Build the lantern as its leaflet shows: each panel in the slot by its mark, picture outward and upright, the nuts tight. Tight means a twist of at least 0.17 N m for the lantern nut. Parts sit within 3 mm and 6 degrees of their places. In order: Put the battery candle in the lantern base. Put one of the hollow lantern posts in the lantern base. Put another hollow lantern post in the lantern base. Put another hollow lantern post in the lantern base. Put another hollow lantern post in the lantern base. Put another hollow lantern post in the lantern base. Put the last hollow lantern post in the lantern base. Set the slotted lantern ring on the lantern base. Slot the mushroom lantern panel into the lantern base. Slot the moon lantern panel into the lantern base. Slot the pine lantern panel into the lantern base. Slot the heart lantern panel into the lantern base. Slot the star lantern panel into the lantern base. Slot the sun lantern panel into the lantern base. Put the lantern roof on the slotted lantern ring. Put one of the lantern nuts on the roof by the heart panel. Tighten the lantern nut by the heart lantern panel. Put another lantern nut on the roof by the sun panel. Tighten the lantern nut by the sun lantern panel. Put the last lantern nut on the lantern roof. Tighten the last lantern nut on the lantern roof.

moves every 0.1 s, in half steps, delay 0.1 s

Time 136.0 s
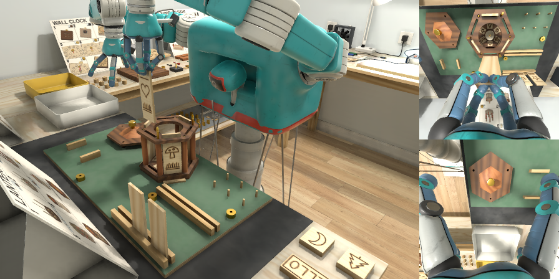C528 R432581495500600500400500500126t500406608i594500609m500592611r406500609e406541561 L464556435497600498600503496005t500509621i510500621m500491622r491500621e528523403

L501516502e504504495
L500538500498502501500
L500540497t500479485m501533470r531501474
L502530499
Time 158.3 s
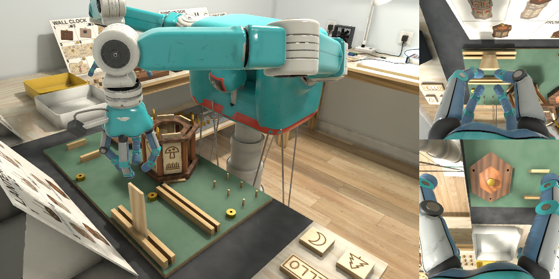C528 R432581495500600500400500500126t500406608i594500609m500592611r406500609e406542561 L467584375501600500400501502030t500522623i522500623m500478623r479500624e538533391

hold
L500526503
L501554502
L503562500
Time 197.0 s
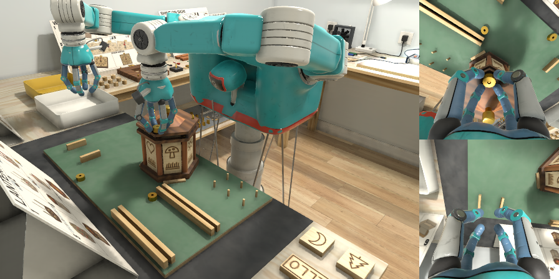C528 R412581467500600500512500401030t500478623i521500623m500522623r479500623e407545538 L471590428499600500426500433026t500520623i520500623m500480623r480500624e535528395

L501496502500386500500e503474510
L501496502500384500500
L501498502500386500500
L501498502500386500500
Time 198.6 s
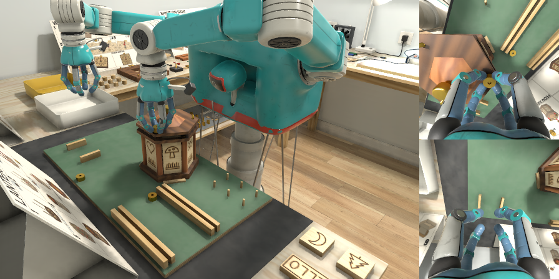C528 R412581467500600500512500401030t500478623i521500623m500522623r479500623e407545537 L471590429500600500534500406018t500516624i515500624m500484623r484500624e535521398

L501498502500612500500t500495497i494500497m500505497r508500496
L501498502500614500500r509500496
L501498502501614502500r508500497
L501498502501614502500t500495498
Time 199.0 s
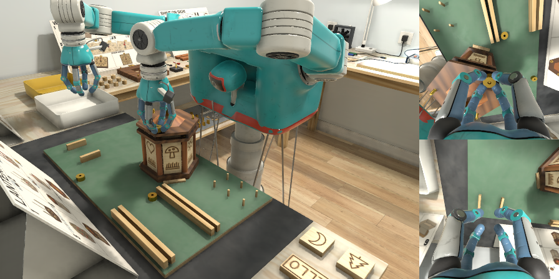C528 R412581467500600500512500401030t500478623i521500623m500522623r479500623e407545537 L471590429500600500453500412017t500516623i515500623m500485622r485500623e535527395

L501496502500614500500e501512494
L501496502498616501500
L501498502500616500500
L501498502500614500500
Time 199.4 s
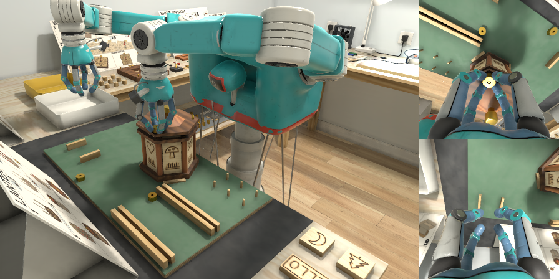C528 R412581467500600500512500401030t500478623i521500623m500522623r479500623e407545537 L471590428499600500402500478017t500516623i515500623m500485622r485500623e535530394

L501498502500614500500
L501498502500616500500
L501498502500614500500
L501498502500612500500
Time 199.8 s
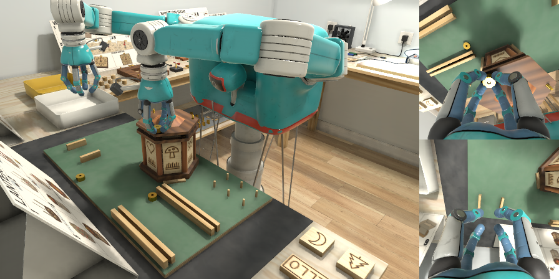C528 R412581467500600500512500401030t500478623i521500623m500522623r479500623e407545537 L471590428500600500419499559017t500515623i515500623m500485622r485500623e535534393

L501498502500612500500
L501498502500614500500
L502498503502614499500
L502498503502614499500e496508501
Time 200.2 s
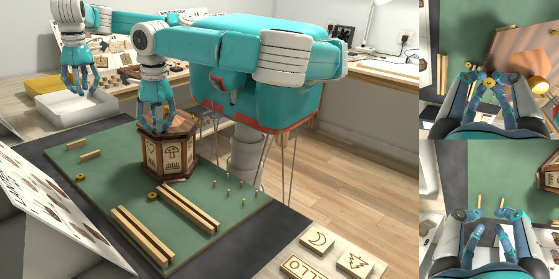C528 R412581467500600500512500401030t500478623i521500623m500522623r479500623e407545537 L471590428500600501489499599017t500515623i515500623m500485622r485500623e534538392

L502498503500616500500i493501497m500505498
L502498503500616500500t500495498i492501496m500506498r508501497
L502498503500614500500i491501496m500507497r509501496
L501498502500614500500t500494498m501508497
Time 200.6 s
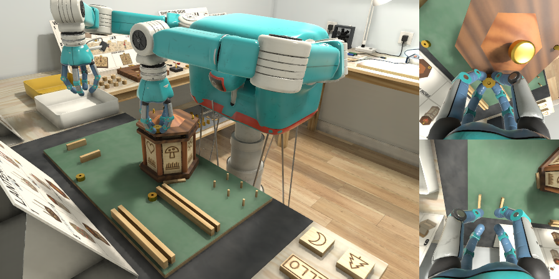C528 R412581467500600500512500401030t500478623i521500623m500522623r479500623e407545538 L471590428500600500568500574017t500515623i515500623m500485623r485500624e534540392

L502498503500616500500
L502498503502614499500
L502498503502614499500
L502498503500608500500
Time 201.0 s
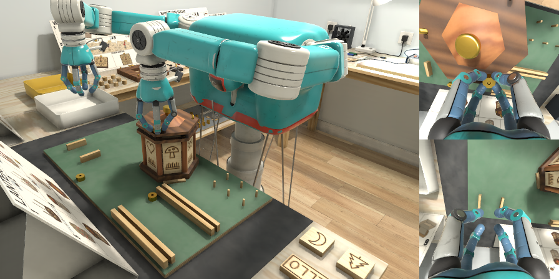C528 R412581467500600500512500401030t500478623i521500623m500522623r479500623e407545538 L471590428501600500600499498016t500515623i515500623m500485623r485500624e533543392

L502498503500568500500
L502498503500524500500
L502498503500504500500
hold
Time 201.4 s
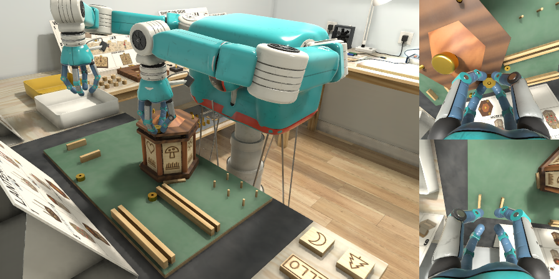C528 R412581467500600500512500401030t500478623i521500623m500522623r479500623e407545538 L471590428500600500595500467016t500515623i515500623m500485623r485500624e533543392

Lt500496498i494500497m500506498r507500497
L502498503500494500500t500499499i498500499m500502499r503500499
L502498503500484500500t500501500i501500500m500499500r499500500
L501498502500468500500t500502500i502500500m500498500r498500500
L501498502500448500500t500503500i504500500m500497500r497500500
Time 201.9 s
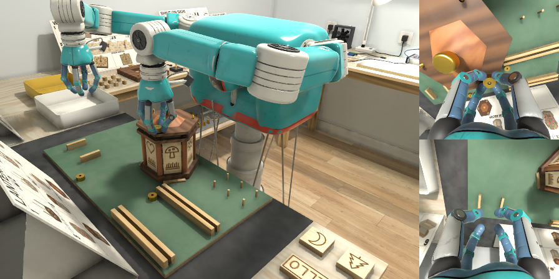C528 R412581467500600500512500401030t500478623i521500623m500522623r479500623e407545538 L471590429500600500597500475019t500516624i516500623m500484623r483500624e533543392

L503498500500420500500t500504500i504500500m500496500r496500500e503486500
L503496500500398500500m500498500
L501496502500388500500r496500500
L501496502500386500500m500499500r499500500
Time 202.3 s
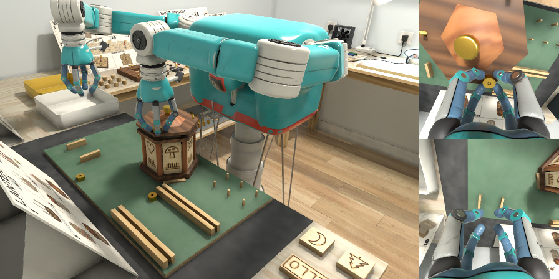C528 R412581467500600500512500401030t500478623i521500623m500522623r479500623e407545537 L471590429500600501593499536026t500520624i519500623m500481623r480500624e533541392

L500498500500386500500r500500499
L502498499500384500500
L503496500498384501500
L501496502498386501500
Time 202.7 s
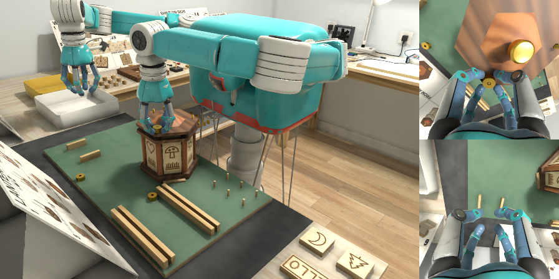C528 R412581467500600500512500401030t500478623i521500623m500522623r479500623e407545537 L471590428500600501534499594026t500520623i520500623m500480623r480500623e534539392

L501496502500386500500
L501498502500386500500e502482503
L501498502500386500500
L501496502500386500500
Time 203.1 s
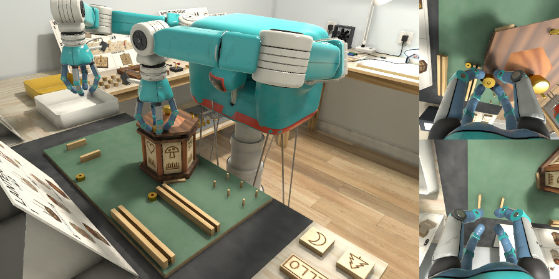C528 R412581467500600500512500401030t500478623i521500623m500522623r479500623e407545537 L471590428500600501451499587027t500520624i520500623m500480623r480500623e534535393

L501498502500386500500
L501498502500388500500
L501496502500388500500
L503496500498386501500e502478506
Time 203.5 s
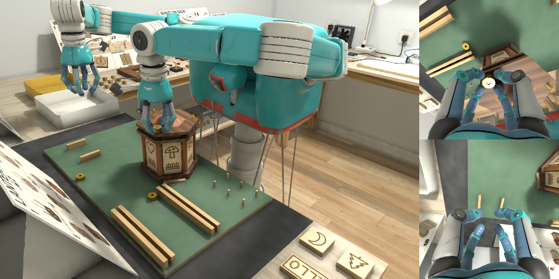C528 R412581467500600500512500401030t500478623i521500623m500522623r479500623e407545537 L471590429499600501402499522027t500520624i520500623m500480623r479500623e535533393

L503496500498386501500
L501496502500386500500
L501498502500384500500
L501498502500386500500
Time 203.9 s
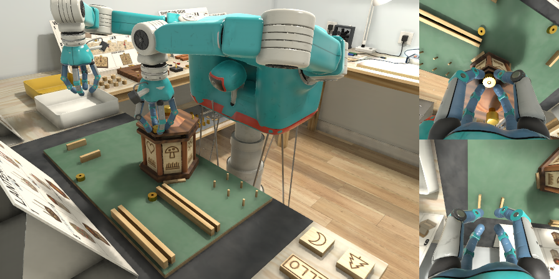C528 R412581467500600500512500401030t500478623i521500623m500522623r479500623e407545537 L471590428499600500419499441027t500520624i520500623m500480623r479500623e535528395

L501498502500386500500
L501496502500386500500e499474513
L501496502500386500500
L501496502500386500500
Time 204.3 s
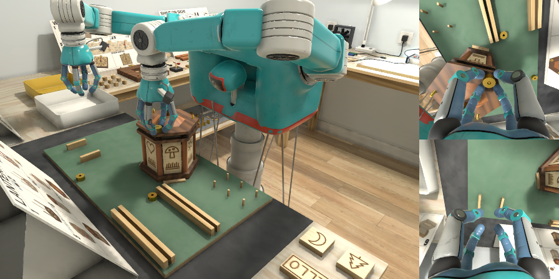C528 R412581467500600500512500401030t500478623i521500623m500522623r479500623e407545537 L471590429500600500491500400027t500520624i520500623m500480623r479500623e535523397

L501496502500386500500
L501498502500394500500
L501496502500432500500
L503496500500474500500
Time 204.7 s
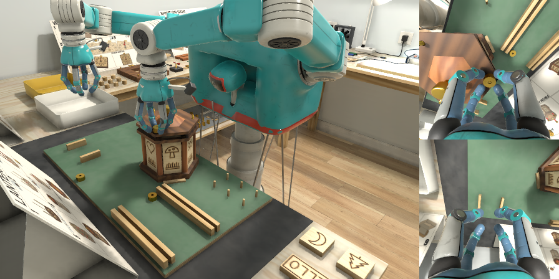C528 R412581467500600500512500401030t500478623i521500623m500522623r479500623e407545537 L471590429500600500564500423027t500520624i520500623m500480623r479500623e535520399

hold
L501498502
L501498502500502500500t500495499i496500500m500504500r504500500
L501498502500506500500t500494499
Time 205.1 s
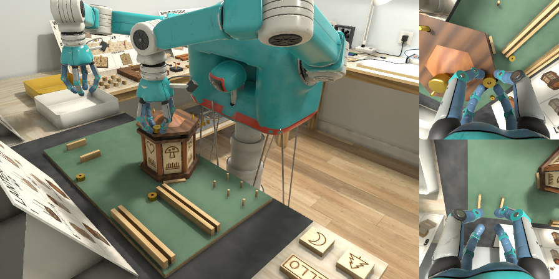C528 R412581467500600500512500401030t500478623i521500623m500522623r479500623e407545537 L471590429500600500568500427026t500520623i520500623m500480623r480500623e535520399

L501496502500514500500t500495500i495500500m500505500r505500500
L501496502500532500500t500499500i495500500m500505500r505500500
L501498502500552500500t500501500i495500500m500505500r505500500
L501498502500580500500t500498499i498500499m500502499r502500499
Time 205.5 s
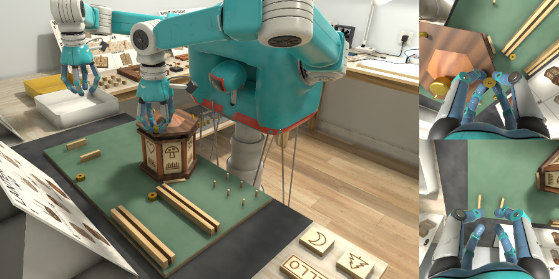C528 R412581467500600500512500401030t500478623i521500623m500522623r479500623e407545537 L471590429500600500554500416018t500517624i515500624m500485624r484500624e535521398

L503498500500604500500t500490496i489500494m500510494r511500494
L503498500500614500500t500484492i480500488m500519488r520500488
L501498502500618500500t500481489i475500483m500524484r525500483
L501496502500618500500i476500484r524500485
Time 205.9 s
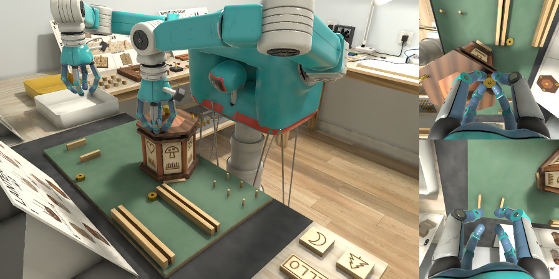C528 R412581467500600500512500401030t500478623i521500623m500522623r479500623e407545537 L471590429500600500481500402015t500515623i514500623m500486622r485500623e535526396

L501496502500616500500m500523485
L501496502501616502500t500483490e500516493
L501496502501618502500
L501496502500618500500
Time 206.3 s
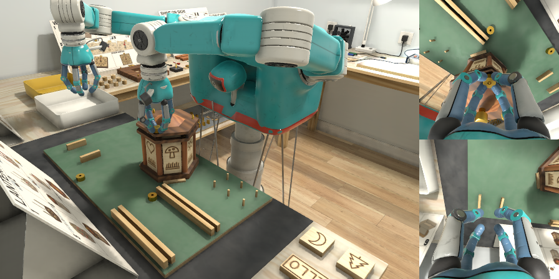C528 R412580467500600500512500401030t500478623i521500623m500522623r479500623e407545538 L471590428499600500413500452014t500514623i514500622m500486622r486500622e535530394

L500496503500618500500
L500496503500618500500
L502496503500618500500
L502496503500616500500
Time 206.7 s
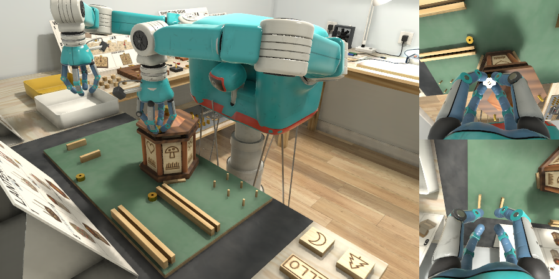C528 R412581467500600500512500401030t500478623i521500623m500522623r479500623e407545538 L471590428500600500407500536014t500514623i514500622m500486622r486500622e535534393

L502496503500616500500e497508500
L502496503500616500500
L502496503502616499500
L502496503502618499500
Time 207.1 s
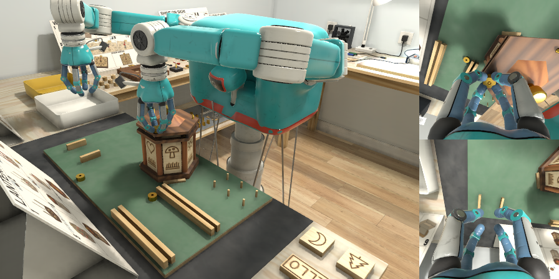C528 R412581467500600500512500401030t500478623i521500623m500522623r479500623e407545537 L471590428500600500466500594014t500514623i514500622m500486622r486500622e534537392

L501496502500618500500
L502496503500618500500
L502496503500618500500
L501496502500618500500
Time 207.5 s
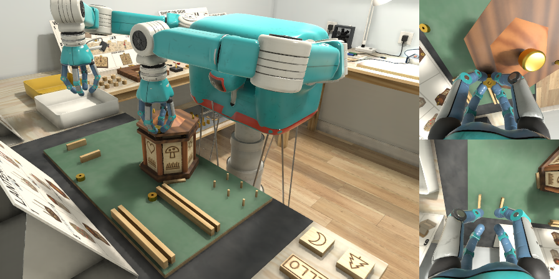C528 R412581467500600500512500401030t500478623i521500623m500522623r479500623e407545537 L471590428500600500551500586014t500514623i514500622m500486622r486500622e534540392

L501496502500618500500
L501496502500618500500
L501496502500610500500
L501496502500570500500
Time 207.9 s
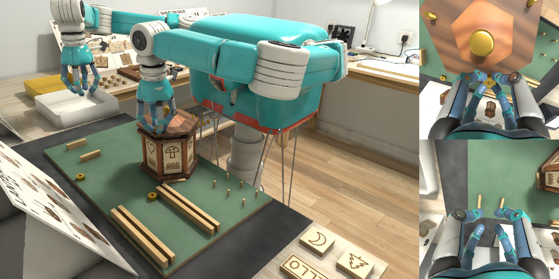C528 R412581467500600500512500401030t500478623i521500623m500522623r479500623e407545538 L471590428500600500599500517014t500514623i514500622m500486622r486500622e533543392

L501496502500526500500
hold
hold
L501496502500530500500
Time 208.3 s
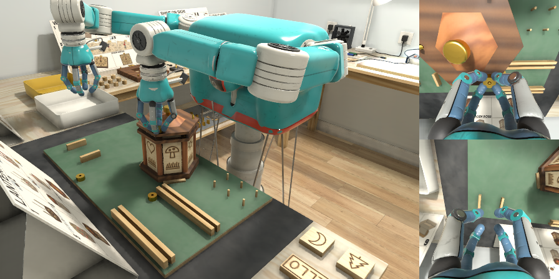C528 R412581467500600500512500401030t500478623i521500623m500522623r479500623e407545537 L471590429500600500600500497014t500514623i514500622m500486622r486500622e533543392

L501496502500556500500
L503496500500542500500
hold
hold
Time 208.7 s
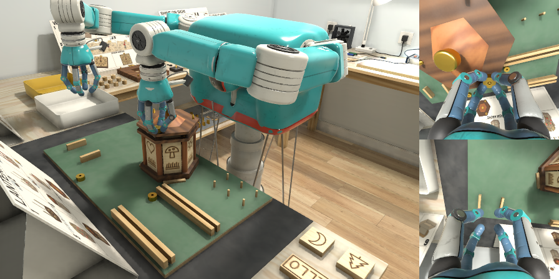C528 R412581467500600500512500401030t500478623i521500623m500522623r479500623e407545537 L471590429500600500596500471015t500514623i514500622m500486622r486500622e533544392

Lt500487493i481501489m500518490r518501490
Lt500495498i493500497m500507497r507500497
Lt500501500i501500500m500499500r499500500
Lt500502500i502500500m500498500r498500500
L501496502500502500500t500503500i503500500m500498500r497500500
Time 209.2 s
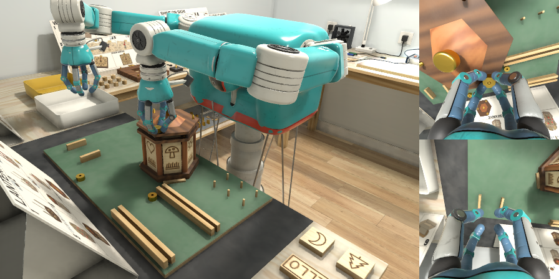C528 R412581467500600500512500401030t500478623i521500623m500522623r479500623e407545537 L471590428500600500596500471019t500516623i516500623m500484623r484500623e533544392

Lt500503499m500498499r497500499
Lt500502500r498500500
Li502500500m500498500
L501496502t500501501i502500500m500498501r498500501
L501484502t500501500i502500500m500498501e501486502
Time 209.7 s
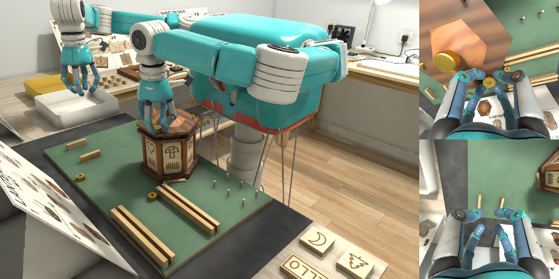C528 R412581467500600500512500401030t500478623i521500623m500522623r479500623e407545537 L471590429500600500596500471024t500519623i519500623m500481623r481500623e533544392

L503466500500498500500t500501500i502500500
L502440496498482501500t500501500
L500428493500462500500m500499500
L498456487500434500500
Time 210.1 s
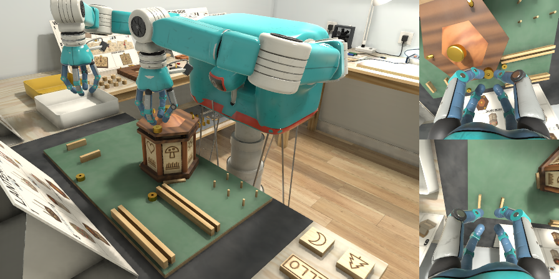C528 R412581467500600500512500401030t500478623i521500623m500522623r479500623e407545538 L471579428500600500599500484026t500520623i520500623m500480623r480500623e533537393

L496496481500408500500
L498516477500396500500
L498518477498396501500
L497518478497396500500
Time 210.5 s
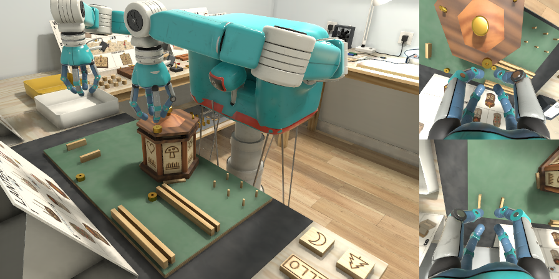C528 R412581467500600500512500401030t500478623i521500623m500522623r479500623e407545538 L470581423500600500585500553027t500520623i521500623m500480623r480500623e535536392

L497518478498394501500e508494497
L497518478498396501500
L498516477500394500500
L497516478500394500500
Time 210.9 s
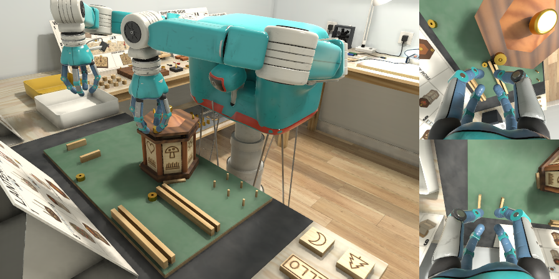C528 R412581467500600500512500401030t500478623i521500623m500522623r479500623e407545537 L469585418501600500522500598027t500520623i521500623m500480623r480500623e536536391

L497518478498396501500
L497518478498396501500
L497516478498396501500
L498516477500396500500
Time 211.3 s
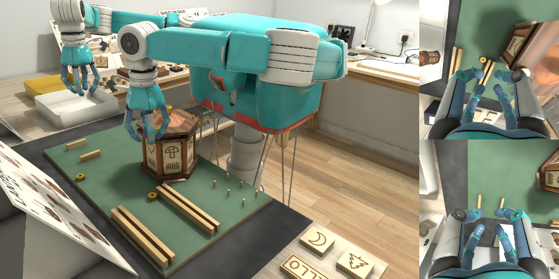C528 R412581467500600500512500401030t500478623i521500623m500522623r479500623e407545537 L468590413500600500447500585027t500520623i521500623m500480623r480500623e537536391

L497522478498398501500
L497552482498414501500
L499580488500436500500
L501588494500464500500e495536496
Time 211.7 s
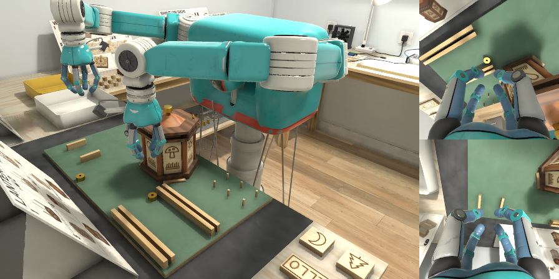C528 R412581467500600500512500401030t500478623i521500623m500522623r479500623e407545538 L467601408500600500407500537027t500520623i521500623m500480623r480500623e537541390

L502574499
L501540502
L501512502
hold
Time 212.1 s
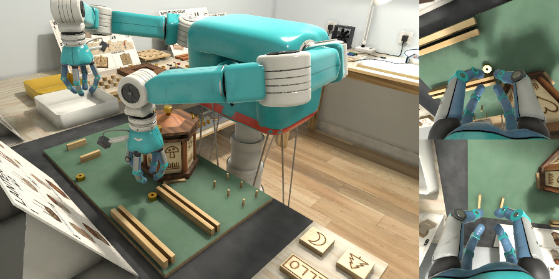C528 R412581467500600500512500401030t500478623i521500623m500522623r479500623e407545537 L467611408500600500405500531027t500520623i521500623m500480623r480500623e536545389

hold
Lt500496500i496500500m500504500r504500500
Lt500495500i495500500m500505500r505500500
Lt500495500i495500500m500505500r506500500
L503496500t500495500i495500500m500505500r506500500
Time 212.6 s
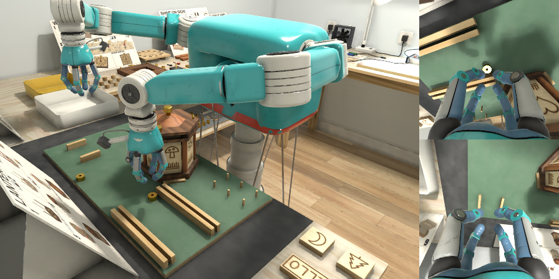C528 R412581467500600500512500401030t500478623i521500623m500522623r479500623e407545537 L467611408500600500405500532020t500516623i517500623m500483623r483500623e536545389

Lt500495500i495500500m500505500r506500500
Lt500495500i495500500m500505500r506500500
Lt500495500i495500500m500506500r506500500
Lt500495500i494500500m500506500r506500500
